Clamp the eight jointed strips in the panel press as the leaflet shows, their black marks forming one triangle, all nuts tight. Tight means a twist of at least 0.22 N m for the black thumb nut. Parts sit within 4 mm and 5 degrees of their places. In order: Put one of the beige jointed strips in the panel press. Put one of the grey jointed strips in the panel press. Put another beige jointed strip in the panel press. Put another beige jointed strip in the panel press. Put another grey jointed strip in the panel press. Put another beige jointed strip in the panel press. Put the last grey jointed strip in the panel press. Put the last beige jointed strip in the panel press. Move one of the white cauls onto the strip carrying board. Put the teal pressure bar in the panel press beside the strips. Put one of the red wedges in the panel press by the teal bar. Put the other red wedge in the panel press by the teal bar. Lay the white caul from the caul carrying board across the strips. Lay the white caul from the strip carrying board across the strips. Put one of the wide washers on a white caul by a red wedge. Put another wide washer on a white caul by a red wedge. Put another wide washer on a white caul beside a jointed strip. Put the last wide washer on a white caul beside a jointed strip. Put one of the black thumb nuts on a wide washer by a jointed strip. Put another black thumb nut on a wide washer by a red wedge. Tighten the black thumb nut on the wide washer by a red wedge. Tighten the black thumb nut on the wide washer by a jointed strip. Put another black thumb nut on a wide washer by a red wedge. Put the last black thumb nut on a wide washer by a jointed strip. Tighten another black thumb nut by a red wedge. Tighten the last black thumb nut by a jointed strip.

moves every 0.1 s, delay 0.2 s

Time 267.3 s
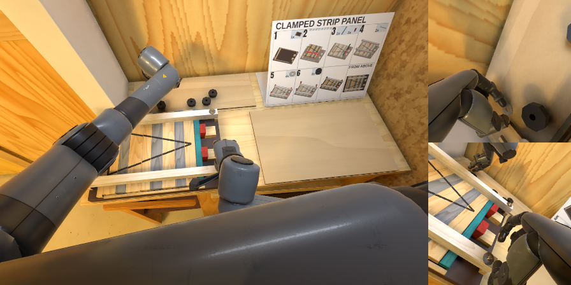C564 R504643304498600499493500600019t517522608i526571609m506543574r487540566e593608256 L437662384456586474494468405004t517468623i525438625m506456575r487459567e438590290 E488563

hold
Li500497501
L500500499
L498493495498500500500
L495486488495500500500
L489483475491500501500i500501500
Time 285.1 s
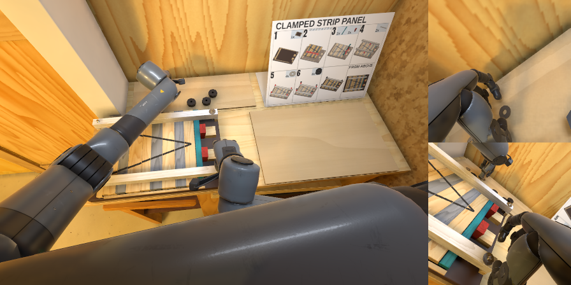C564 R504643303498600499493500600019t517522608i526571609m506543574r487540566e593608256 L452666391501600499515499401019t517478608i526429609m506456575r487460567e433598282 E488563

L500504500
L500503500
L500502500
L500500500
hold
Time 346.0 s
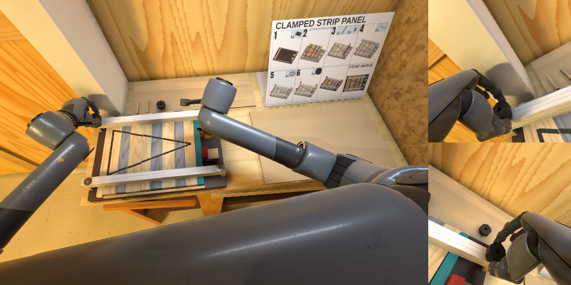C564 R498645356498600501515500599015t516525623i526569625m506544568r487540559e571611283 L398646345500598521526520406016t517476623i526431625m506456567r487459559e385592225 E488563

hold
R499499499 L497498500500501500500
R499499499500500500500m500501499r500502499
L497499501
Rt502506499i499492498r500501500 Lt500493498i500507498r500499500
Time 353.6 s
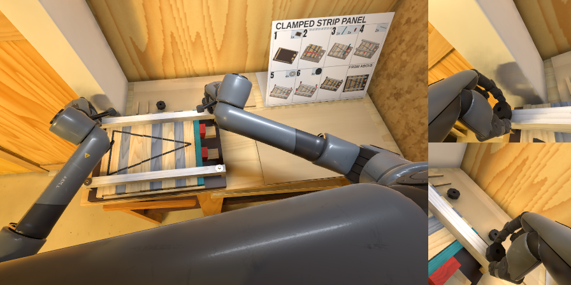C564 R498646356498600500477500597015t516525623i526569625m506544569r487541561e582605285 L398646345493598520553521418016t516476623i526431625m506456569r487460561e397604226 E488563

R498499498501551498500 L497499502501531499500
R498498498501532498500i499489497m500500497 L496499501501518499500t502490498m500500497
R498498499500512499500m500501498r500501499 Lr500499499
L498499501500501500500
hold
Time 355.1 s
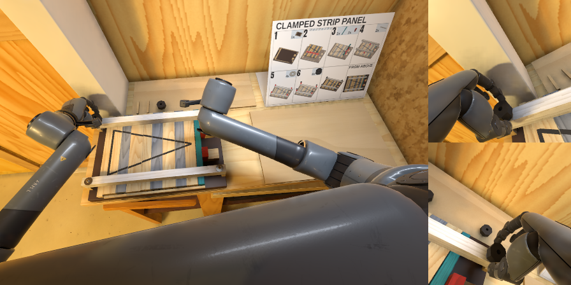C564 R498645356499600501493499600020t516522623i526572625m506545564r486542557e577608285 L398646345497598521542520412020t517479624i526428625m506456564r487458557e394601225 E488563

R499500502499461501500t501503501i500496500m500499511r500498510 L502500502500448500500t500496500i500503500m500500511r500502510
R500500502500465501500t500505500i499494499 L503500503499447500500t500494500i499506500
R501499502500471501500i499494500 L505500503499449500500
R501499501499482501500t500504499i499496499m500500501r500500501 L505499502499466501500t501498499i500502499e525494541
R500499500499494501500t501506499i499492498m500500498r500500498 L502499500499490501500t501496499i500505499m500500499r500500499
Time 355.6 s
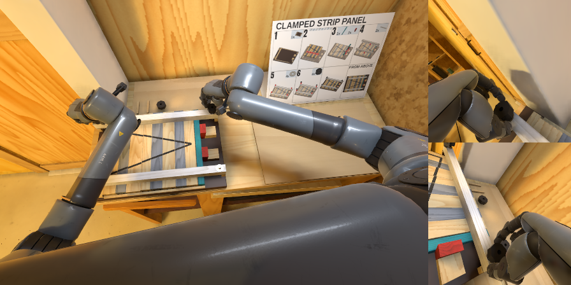C564 R497646356499600500425500566019t517522624i526571625m506543573r487540565e592593293 L398647345482598510596519481020t516479624i526429625m506457572r487460564e419614246 E488563

R499499499500511500500t501509498i499489497m500500497r500500497 L498499497500520501500t501493498i499510497m500500497r500500497
R500499498500525500500m500500497r500500497 L497499496500544500500t500491499i499510498
R501499497500533500500t501510498i499490498m500500497r500500497 L498498496500553500500t500490498i499510498m500500497r500500497e455496441
R500499498500537500500t502509498m500500497r500500497 L497499497501553500500i499509498m500500497r500500497e452485445
R500499498501541500500m500500497r500500497 L497499498501551500500t500490498m500500497r500500497
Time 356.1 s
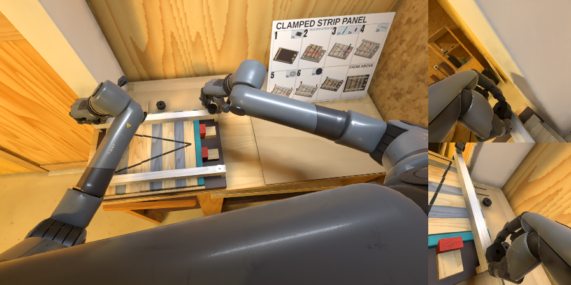C564 R498646356498600499426500568015t516525623i526569625m506544572r487540564e592593292 L398646345482598510595520478016t518476623i526431625m506456572r487460564e418614246 E488563

R500499498501545499500t503509498i499489497m500500497r500500497 L497499499501548500500m500500497r500500497
R500499498500549499500e457526492 L497499500501546500500e453461476
R499499498500552499500m500500497r500501497 L497500501501544499500m500500497r500499497
R498499498501554499500 L497500502501538499500
R498499497501551498500t502506499i499492498e444509502 L496499502501531499500t501493499i499507499
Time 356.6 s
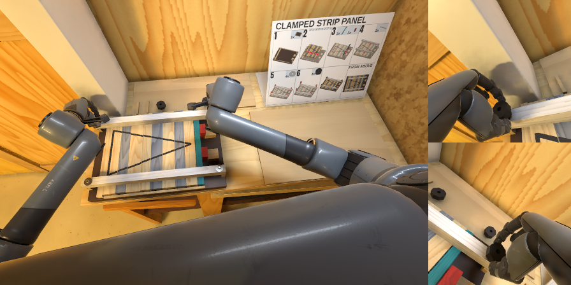C564 R498646356498600500487500599015t516525623i526569625m506544568r487540560e577608284 L398647345495598520547520414016t517475623i526431625m506456569r487460560e393601225 E488563

R498499498500532499500t501502500i500497500m500500501r500499501 L496499501501519499500t501497500i500502500m500500501r500501501
R499499499500508499500t500499500i500501500m500500502r500499502 L497499501501505499500t500501500i500499500m500500502r500501502
R500499500500479499500t500498500 L500499500500488500500i500498500
R501500501499456500500t500498500i500501500 L502499500500475500500t499501500i500498500
R502500501499447501500t500497500i500502500e558486502 L502499499500465500500t500502500i500497500e539551493
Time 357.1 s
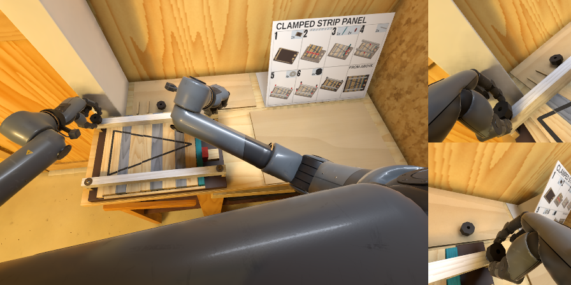C564 R498645355500600502560499580016t516525623i526570625m506544566r487540558e557613283 L398647345508598521496521402018t518477624i526430625m506456567r487460559e379582226 E488563

R502500502500446501500t500497500i500502500 L503499499500459501500
R501500502500448501500 L502499500500456501500
R500500502499452501500t500498500m500500502r500500502 L501500501500453500500i500499500e547535527
R499500502499457501500t501498500m500500505r500500505 L502500501500451500500
R499499501500460501500t501503501i500496500m500500507r500500507 L503500501500449501500t500497500i500503500m500500507r500500507
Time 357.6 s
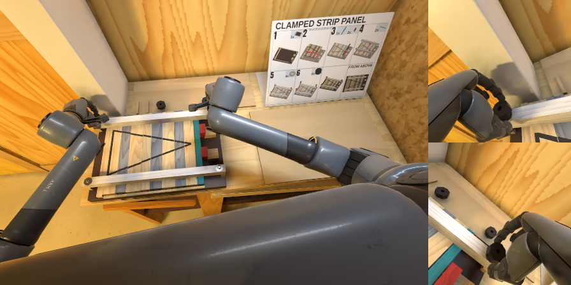C564 R497645356499600500474499596021t516521623i526573625m506544567r487540559e582605286 L398646345494598520555520419022t517479624i526426625m506456568r487460560e399606226 E488563

R500499501500465501500t501505501i500494500 L503500502499447501500t500495500i499506500e545510558
R500499502500471501500t500505500 L504499503499449500500
R500500502499481501500i500496499 L504498503499467501500t501498499i500502499
R500499500499494501500t500505498i499493498m500500498r500500498 L502499501499491501500t501495499i500505498m500500498r500500498
R500499498500511500500t501509498i499490497m500500497r500500497 L498499498500520500500t501492498i499510497m500500497r500500497
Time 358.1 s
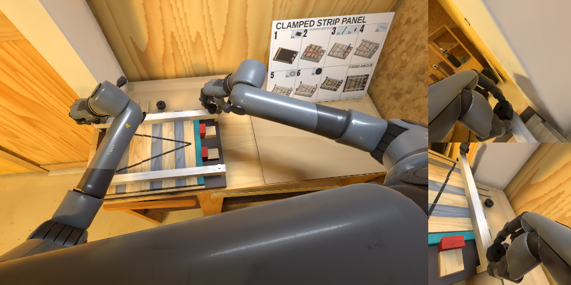C564 R497646356499600499418499557017t517523624i526570626m506544574r487540566e593590295 L398646345481598507598520496018t516477624i526430625m506456575r487460566e423614251 E488563

R501499498500525500500t501510498 L497499496500543500500t500493499i499508498e464502450
R501499498500533500500t502510498i499490498m500500497r500500497 L497498496501552501500t500492498i499508498m500500497r500500497e454494443
R500499498500537500500m500500497r500500497 L497499497501552501500t500491498m500500497r500500497e453485446
R500499498501542499500i499489497m500500497 L497499498501550500500m500500497
R500499498501545499500m500500497r500500497e467528487 L497499499501548500500t500490498i499509498m500500497r500500497
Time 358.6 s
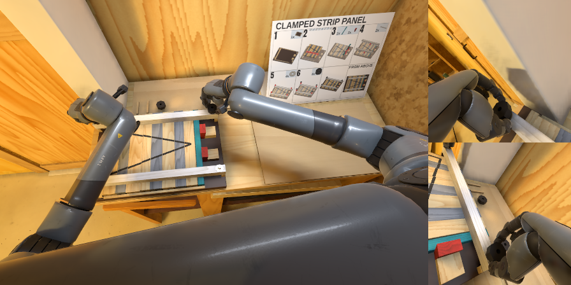C564 R498646356498600499434500575015t516525623i526569625m506544571r487540563e591596290 L398647345484598514588520457016t517476623i526431624m506456572r487460564e413613239 E488563

R500499498501549499500 L497499500501545500500
R499499498500553499500m500500497r500501497 L497499501501542499500m500500497r500500497
R498498498500555499500e442517500 L497499502501537499500
R498498497501552499500t501507499i499492498 L497499502501530499500t501493499i500507499r500499499
R498498498501533499500t501502500i500497500m500500501r500499501 L497499501501518499500t501498500i500502500m500500501r500500501
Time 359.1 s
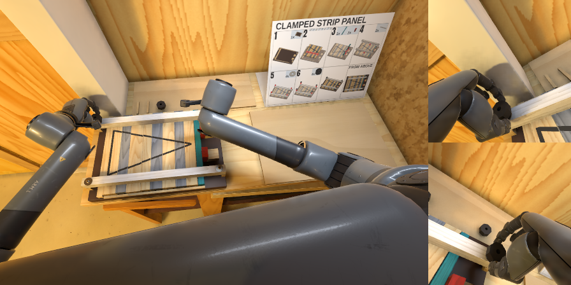C564 R498646356498600500516500599015t516525623i526569625m506544567r487541559e571611283 L398647345501598521523520405016t516475623i526431624m506456567r487460559e389596224 E488563

R499498499500509499500t500499500i500501500 L498499501500505499500t500500499i500499500
R501498500500479499500t501498500i500501500 L500499500500489500500t499501500i500498500
R501499501499455500500t500498500i500501500m500500501e549492502 L501499500500475500500t499501500i500498500m500500501e528542490
R502500501499446500500t500497500i500502500 L502499499500466500500i500498500
R502501502500446501500t500497500i500502500 L503498500500460501500t500501500
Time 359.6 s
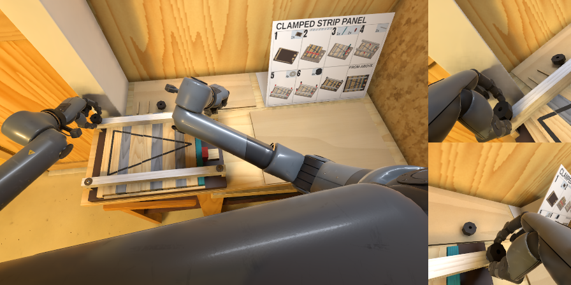C564 R498645355500600502550499587017t516524623i526571625m506544567r487540559e560613283 L398647345506598521502521402018t516478623i526430625m506456567r487460559e382586225 E488563

R501501502500449501500e549474507 L502499500500456501500e548544514
R500500501499452501500t500498500m500500503r500500503 L502500500500453501500
R499500501499456501500t501498500m500500505r500500505 L502500501500450500500
R499499502500460501500t501503500i500496500m500500507r500500507 L503500501500448500500t501498500i500502500m500500507r500500507e546518549
R500499502500465501500t501505500i500494500 L503500502499447501500t501496500i500504500
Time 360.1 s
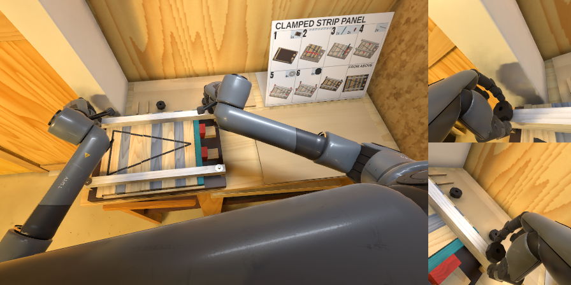C564 R498646356499600500465499594022t516521623i526574625m506544567r487540559e586601287 L397646345493598520561520424021t516479623i526427625m506456568r487460559e404610229 E488563

R500499502499471501500 L503500503499450501500t501499500i500499500
R500500501499482501500t500501500i500498499 L504499502499467501500t501497500i500502500m500500501
R500499500499494501500t500503499i499494498m500500499r500500499 L502499500499490501500t501494499i500506499m500500497r500499498
R500499498500511500500t500508498i499491497m500500497r500500497 L499499498500520500500t501491499i499510498r500500497
R500499497500525500500t500509498i499490498 L497499496500544500500t500494499i499507498m500500497e463503450
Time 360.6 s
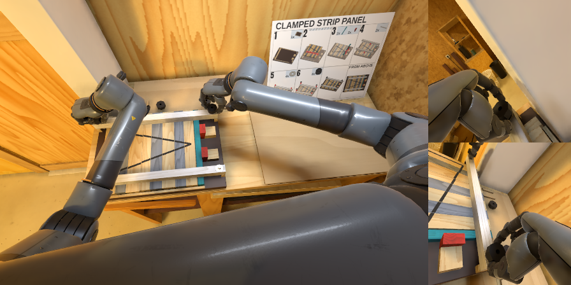C564 R497646356499600499415499552017t517523624i526570625m506544575r487540567e593588295 L399647345480598505598520504019t517477623i526428625m506456574r487460566e426614254 E488563

R500499497500533500500t501509498m500500497r500500497 L497499496501553500500t500493498i499507498m500500497r500500497e453495442
R500499498500537500500t503508499i499490498m500500497r500500497 L497499497501553500500t500492498m500500497r500500497e453486446
R500499498501542500500m500500497r500500497 L497499499501551500500t500490498i499509498m500500497
R500499498501546499500m500500497r500500497 L497499500501548500500m500500497r500500497e452468466
R499499498500549499500 L497499500501545500500
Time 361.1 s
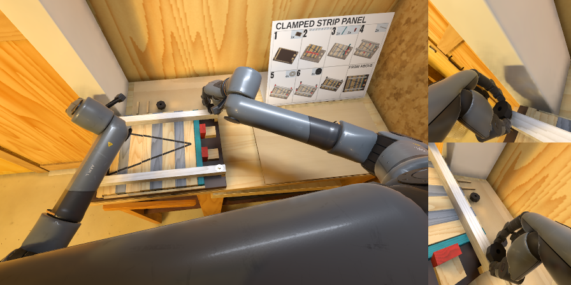C564 R498646356498600499446500584015t515525623i526569625m506544571r487540563e589598289 L398647345488598517577520440016t517475623i526430624m506456569r487459562e409612233 E488563

R498499498500553499500m500500497r500501497e449522496 L497500501501541500500m500500497r500499497
R498499497501555499500 L497500502501536499500
R498499497501551499500 L497499502501530499500
R498499498500532499500m500500497r500501499 L497499501501517499500m500499498r500499499
R498499499500512499500
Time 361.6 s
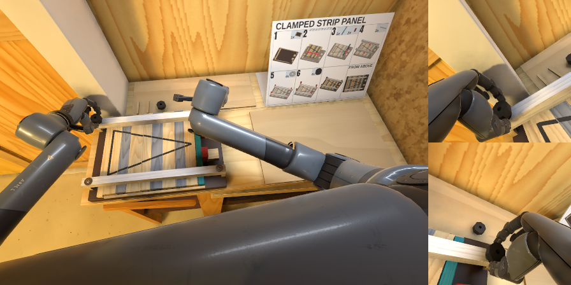C564 R498646356498600501526500596015t516525623i526569625m506544567r487541559e566612284 L398647345502598521517521404015t516475623i526430624m506456566r487459558e385591224 E488563

hold
hold
Rt502505499i499492498m500501500r500501499 L498499501500501500500t501493499i500506499
R499499500500497500500t501502500i500497500r500500499 L499499501500499500500t500498500i500502500
R500499501500477500500t500499500i500501500m500500501r500499500e527497502 L500500501500489500500t500501500i500499500
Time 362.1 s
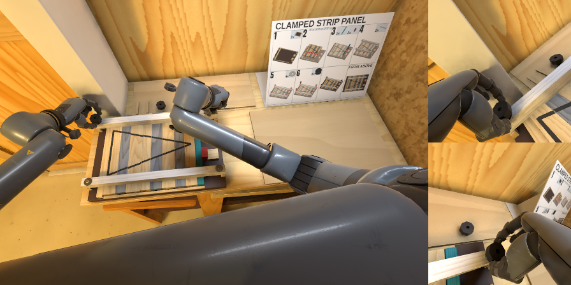C564 R497646355500600502561499579015t517525623i526570625m506544564r487542557e555613284 L397647345508598521496521402016t517476623i526431624m506455563r487458557e379583226 E488563

R501499501499456500500t500499500m500499500r500499501 L501500500500476500500t500501500
R502500501499447500500t500498500i500502500e557485502 L502499499500467500500t500501500i500498500
R502500502500447501500t499498500i500502500 L503499499501462501500t500501500i500498500
R502500502500449501500t499497500i500502500 L503499500500457501500e548543513
R500500502499453501500t500497500m500500502r500500502 L502500500500453500500
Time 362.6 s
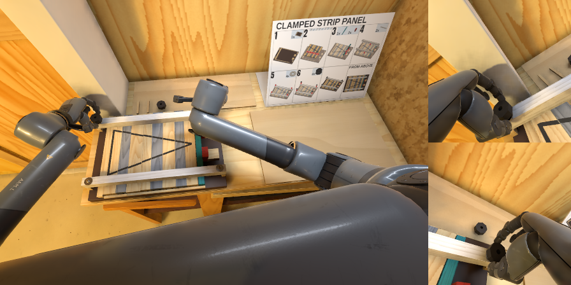C564 R498645356500600501512499599019t517523624i526572625m506544564r487542557e573610285 L398647345502598521525520405020t517478623i526429625m506455563r487458557e390597224 E488563

R499500502499457501500m500500506r500499505 L502500501500450500500
R499499502500461502500t501504500i500496500m500500511r500499509 L503500501499448500500t500497500i500502500m500501512r500502510e547519548
R500499502500465502500i499494500 L504500502499447501500t500496500i499504500
R500499502499471501500t500505500i499494500 L504499502499450501500t501500500
R500500502499482500500i500496499r500500501 L503499502499468501500t501500500i500502500
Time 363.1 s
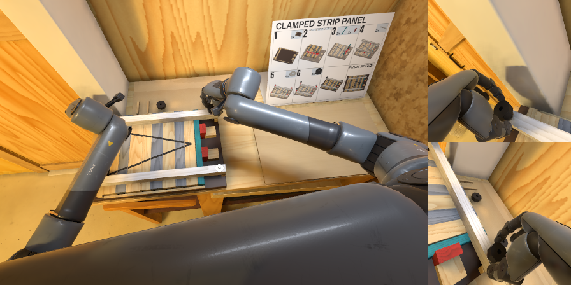C564 R498646356499600500438500579022t516520623i526574625m506543568r487541561e591596291 L398647345487598516584519450021t517479623i526427625m506455564r487458557e415615238 E488563

R500500501500494500500t500506499i499493498m500500498r500500498 L502499500499491501500t501497499i500503499m500500499
R500499499500511500500t501510498i499490497m500500497r500500497 L499499498500519500500t500492498i499507498m500500497r500500497e483502478
R501499498500525500500r500500497 L497499497501543500500t500490498i499510498
R501499498500533500500t501511498i499490498m500500497r500500497 L497499496501552501500m500500497r500500497
R501499498500537500500t502510498m500500497r500500497 L497499497501552501500t500490498m500500497r500500497e454486447
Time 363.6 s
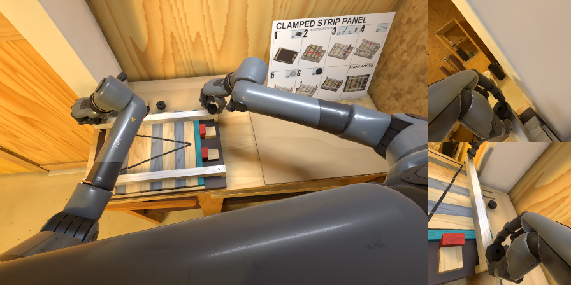C564 R497646356499600499416499554016t517524624i526569625m506544574r487541566e593590294 L399647345480598506598520498017t517476623i526429625m506456574r487460567e424615249 E488563

R500499498500542500500i499488497m500500497r500500497e476529484 L497499499500551500500m500500497r500500497
R500499499501546499500i499488497m500500497r500500497 L497499499500549500500m500500497r500500497
R499499498501549499500 L497499500501544500500t501490498m500500497r500500497
R499499498501552499500t503509498i499489497m500500497r500501497 L497500501501540499500e453454491
R499499498500554499500e443516500 L497500501501535499500m500500497r500499497
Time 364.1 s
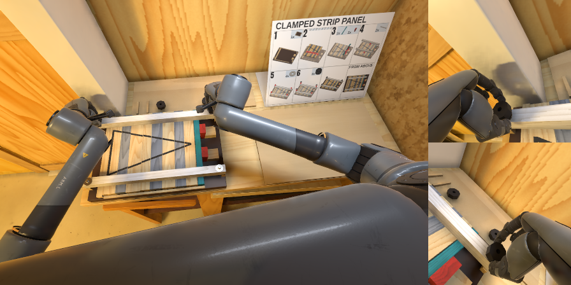C564 R498646356498600500478500597015t516526623i526569625m506544569r487541560e582605286 L398647345495598520549520415016t517476623i526431625m506456569r487460561e399606225 E488563

R498499498500551499500t502507498i499492498 L497500502501528499500t501493499i499506499r500499499
R498499498500533499500t500502500i500497500m500500501r500499501 L497499501501517499500t500498500i500502500m500500501r500500501
R499499499500509499500t499500500i500501500r500499502 L498499501500505499500t499500500i500499500
R501499500500479499500t500498500i500501500 L500500500500489500500t499501500i500498500
R501499501500456500500t500498500i500501500m500500501e549491502 L502500500500476500500t499501500i500498500
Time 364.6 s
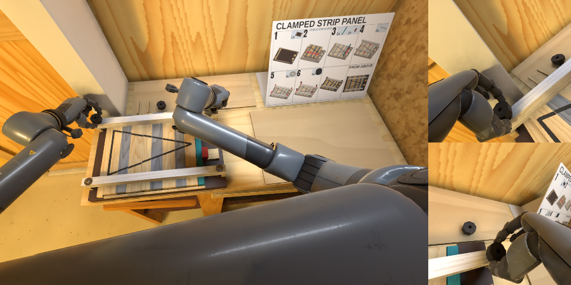C564 R498646355499600501560499580015t516526623i526570625m506544566r487541558e557613284 L398647346508597521496521402017t517477623i526431625m506456566r487459558e381584226 E488563

R502500502500447500500t500497500i500502500 L503499499500467500500t500501500i500497500
R502500502499446501500t500496500i500503500 L503498499500462501500t500502500e545547502
R501500502499448501500 L502499500500457501500
R500500502500452501500t501497500i500501500m500500503r500500503 L501500500500452500500t500501500
R499500502500456501500i500499500m500500505r500500505 L502500500500449500500e550528539
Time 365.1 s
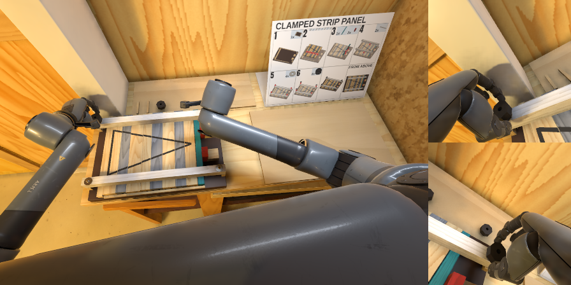C564 R498646356499600501492499600021t515522624i526573625m506544568r487541559e578607286 L398647345498598521538520410021t516479623i526427625m506456568r487459560e395603224 E488563

R499499501499460501500t501504500i500496500m500500507r500500507 L503500501499447501500t501497500i500503500m500500507r500500507
R500499502499465501500t501506500i500494500 L503499503499446501500t501495500i500505500
R500499502500471501500i499494500 L504499503499449501500m500500506r500500506
R500499501500482501500t500502500i500496499 L504499502499467501500t500498500
R500499500499494501500t500504499i499493498m500500498r500500498e503491506 L502499500499490501500t501495499i500506498m500500498r500500498
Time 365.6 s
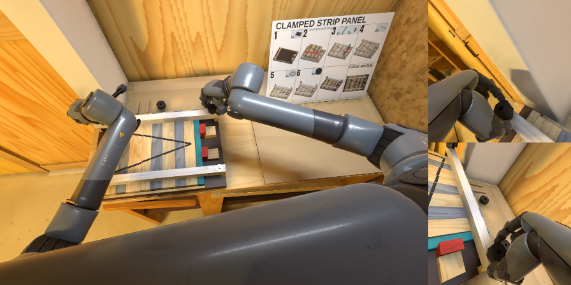C564 R497646356499600499428500569021t517521624i526572625m506543574r487540565e593592293 L398647345484598513593520468020t517479623i526428625m506456571r487460563e422616245 E488563

R500499498499510501500t500508498i499490497m500500497r500500497 L499499497500520500500t501492498i499510497m500500497r500500497e482503477
R500499498500525500500t500509498 L497499496501544500500t501494499i500507498
R500498497500533500500t501510498i499489498m500500497r500500497 L497499496501553500500t500493498i499507498m500500497r500500497
R500499498501537500500t503509498m500500497r500500497 L497499498500554500500t500492498m500500497r500500497e452487446
R500499499501542499500m500500497 L497499499501552501500t499491498i499509498m500500497
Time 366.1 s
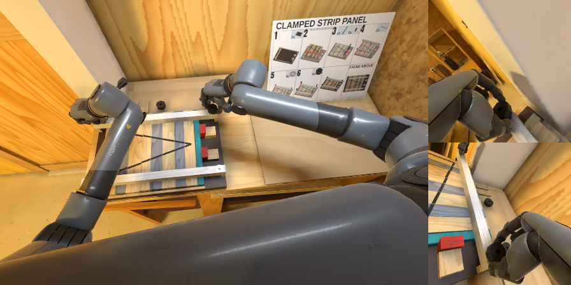C564 R498646356498600498421500561015t516525623i526569625m506544573r487541565e593591293 L399647345481598509597520484016t517476623i526431625m506456572r487460564e421615243 E488563

R500499498500546499500i499489497m500500497r500500497 L497499500501549500500m500500497r500500497
R500499498500549499500 L497499500501545499500e450461479
R499499498501553499500m500500497r500500497 L497499501501540499500m500500497r500499497
R498499497501555499500e443517499 L497499502501535499500
R498498497501551499500t502507499i500492498 L497499502501529499500t501493499i499507499
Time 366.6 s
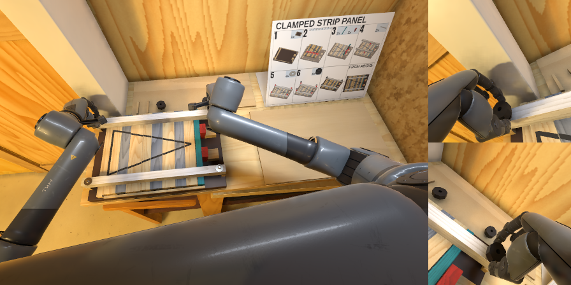C564 R498646356498600500495500600015t516525623i526569625m506544568r487541560e578608285 L398647345498598521535520409016t516475623i526431624m506456568r487460560e395603224 E488563

R498498498500533499500t501502500i500497500m500500501r500500501 L497499501501517499500t501497500i500502500m500500501r500501501
R499498499500509499500t500499500i500501500 L498499501501504500500t500500499i500499500
R501499500500479499500t500498500 L500499500500489500500t499501500i500498500
R501500501500456500500t500498500i500501500m500500501e549491502 L502499499500476500500t499501500i500497500
R502500502499446501500t500497500i500501500 L503499499500468500500e540548493
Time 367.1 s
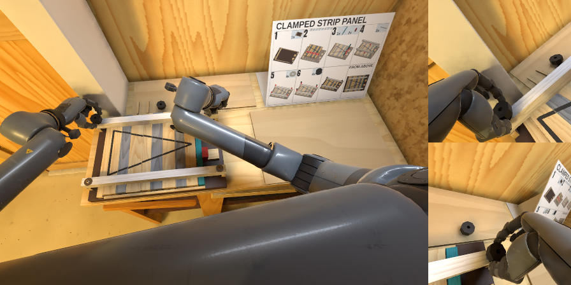C564 R498646355500600502560499580016t516525623i526571626m506544567r487541559e557613284 L398647345508598521496521402017t517477623i526430625m506456567r487460559e381585225 E488563

R502500502499445501500t500496500i500502500 L502499499500463501500
R501500502500449501500 L502499500500457501500e550542513
R500500502500452501500t500498500m500500502r500500502 L501500500500452500500
R499499502500456501500m500500504r500500504 L502500501500449500500
R499498501500460501500t501503500i500495499m500500507r500500507 L503500502499446501500t501498500i500503500m500500508r500500508e548517551
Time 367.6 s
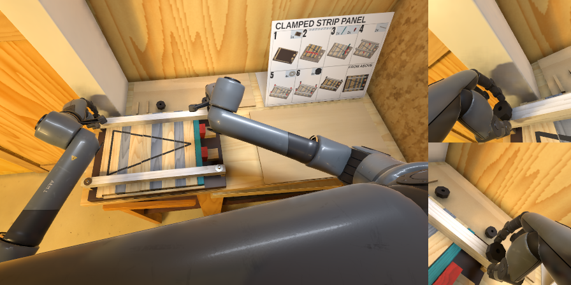C564 R498646356499600500474499596022t516520623i526573625m506544568r487541559e583604286 L398647345495598521552520417020t516478623i526427625m506456567r487460559e401608225 E488563

R500499501499465501500t501505500i500493499 L504500503499445501500t501496500i500505500
R500500502499471501500 L504499503499449501500t501500500i500501500
R500499502500482501500t500501500i500499500r500500501 L504499502499467501500t501496499i500503499m500500501r500500501
R500499500500494501500t500501500i500497499m500500499r500500499 L502499500499490501500t501493499i499506498m500500497r500500497
R500499498499511500500t500506499i499493499m500500497r500500497 L498499497500520500500t501491499i499510498e483504477
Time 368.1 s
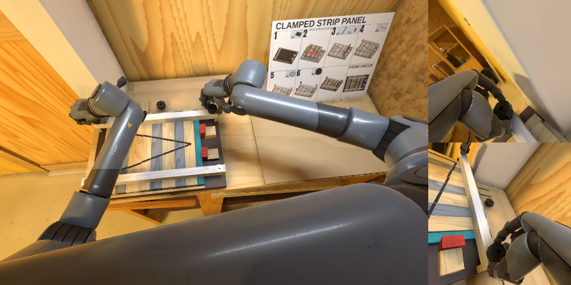C564 R497646356499600499417499556017t517523623i526570625m506544575r487541567e594589295 L398647345481598507598520496018t516477623i526429625m506456574r487460567e427615251 E488563

R500499497500525500500t500509498i499490498 L497498496501544500500t501492499m500500497r500500497
R500499497500533500500t501508498m500500497r500500497 L497499496501554500500t501490498m500500497r500500497
R500500498500537500500t502509498i499489497m500500497r500500497 L497499498500555501500i499509498m500500497r500500497e452487445
R500500498500541499500t503508499m500500497r500500497 L497499499501553501500m500500497r500500497
R500499498501545499500m500500497r500500497e467529487 L497499500501550500500m500500497r500500497
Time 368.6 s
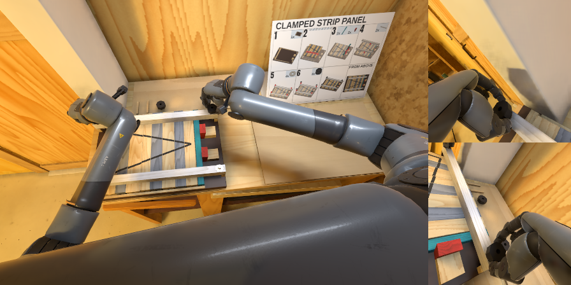C564 R498646356498600499434499575015t515525623i526570625m506544572r487541564e592595291 L398647345485598514587520456016t518475623i526430625m506456571r487460563e417615238 E488563

R500499498501550499500m500500497r500500497 L497499500501545499500
R499499498501553499500m500500497 L497499501501539499500t500490498m500500497r500499498e451455492
R498499497500555499500m500500497r500501497 L498499502501534499500
R498499497500552499500e443511502 L497499502501528499500
R498499498501532499500m500500497 L497499502501516499500m500499498r500499499
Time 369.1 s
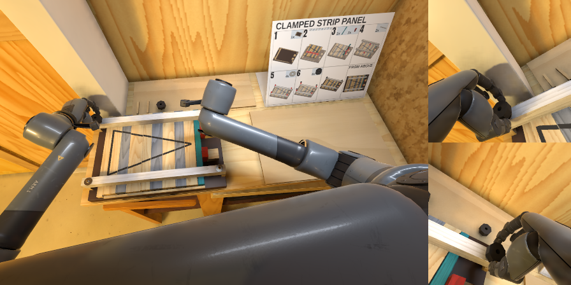C564 R498646356498600501516499599015t516525623i526569625m506544567r487541559e572610284 L398647345501598521522520405015t516475623i526430625m506456566r487460559e391598223 E488563

R499499499500511499500m500501498r500501499 L498499501501506500500
R500499499500502499500
R499499499 Lr500499499
Lt501491498i499508498
Rt501506499i499491498 Lt501493499i500506499
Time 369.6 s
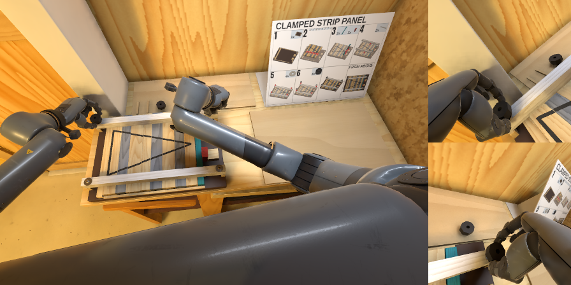C564 R498646355500600502561499579015t517526623i526570625m506545564r487542557e556613284 L397647345507598521495521402016t516476623i526431625m506455563r487458557e381585225 E488563

Rt501502500i500497500 Lt500498500i500502500
R500499500500497500500t500499500i500501500 L499499501500499500500t500501500i500499500r500501501
R500499501499480500500t500499500i500501500 L500499501500489500500t500501500i500499500
R501500502499461500500t500498500i500502500 L501500500500478500500t500502500i500498500
R502500501500453501500t500497500i500502500e553487501 L503500499500470500500t500501500i500497500
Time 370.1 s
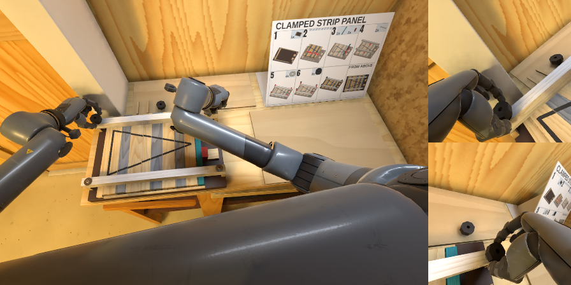C564 R498646355500600502560498580017t517525624i526571625m506545564r486542556e557613285 L397647345508598521496521402018t516477623i526430625m506455563r486458557e381585225 E488563

R503500501500452501500t500497500i500502500 L504499499500465500500t500502500
R502500502500453501500 L504499499500460501500
R500500502499456501500t500497500m500499503r500499503 L502500499500456501500e548534521
R499500502499459501500t500498500m500499507r500498506 L502500500500452500500
R499499502500463501500t500503500i499496500m500499511r500498510 L502501501499450500500t501497500i500503500m500501512r500501509
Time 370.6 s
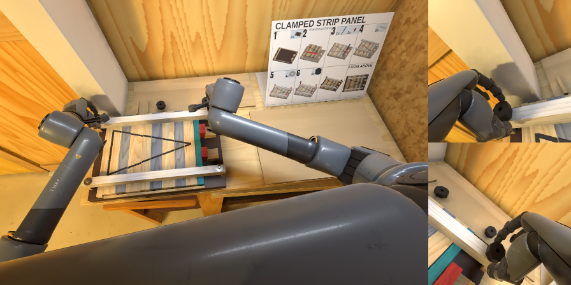C564 R498646356499600500475499597022t517521624i526574625m506545564r486542556e580606286 L398647345494598520556520419022t516480623i526427625m506455563r487458557e401608225 E488563

R499499502500467501500t500505500i499494500 L504500502499449500500t501495500i500505500e544510554
R500499502500472501500t500505500 L505499502499451501500e538500555
R500500501500482501500i500496499m500501501r500500501 L504499501499468501500t500498500i500502500
R500499500499494501500t501505499i500493498m500500498r500500498 L502500500499491501500t501496499i500505499m500500499r500500499
R500499498499510500500t501509498i499490497m500500497r500500497 L498500498500519501500t501492498i499509497m500500497r500500497
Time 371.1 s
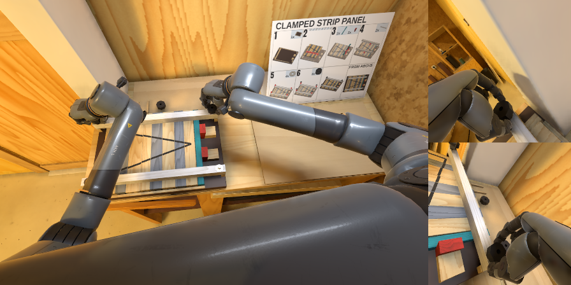C564 R497646356499600500426499568017t517523624i526570625m506543575r487540567e592593293 L398647345482598509597520486018t517477624i526429625m506456575r487459566e425616248 E488563

R500499498500524500500t501506499i500494499m500500497r500500497 L497499497500542500500i499510497
R500499498501532500500t501504499i500495499m500500497r500500497 L497499496500551500500t500490498i499510498m500500497r500500497e457495445
R500499498501536500500t502505499i500494499m500500497r500500497e480525486 L497499497501552500500m500500497r500500497e452485450
R500499498500540500500t502506499i500492498m500500497r500500497 L497499499501550500500m500500497
R500499498500542499500t502507499i499491498m500500497r500500497 L497499500501546500500m500500497r500500497e451469471
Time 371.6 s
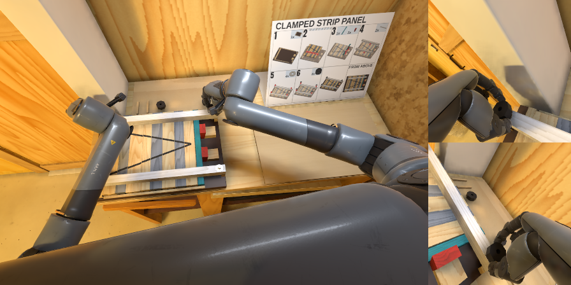C564 R498646356498600499444499583016t516525623i526570625m506544571r487540563e589598289 L398647345486598515584520449016t518475623i526430624m506456572r487459563e416615236 E488563

R499499498500545499500i499490497m500500497r500500497 L497499500501541500500
R499499498501548499500t501507498m500500497 L497500501501537499500m500500497r500499497
R499499498501549499500m500500497r500501498e448514500 L498500501501532499500
R498498498500545499500t501506499i499493499 L497499501501526499500t501493499i500507499
R498498498500529499500t501502500i500498500m500500501r500500501 L497499501501516499500t501497500i500502500m500500501r500501501
